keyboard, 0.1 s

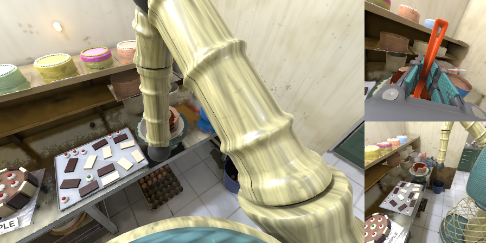R -105 492 588, -8 3 100, 100 0 8, 17. Base. Camera 1642, 0 69 73, 100 0 0

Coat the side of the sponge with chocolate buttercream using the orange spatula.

> d2 r4 w1 q1 x17
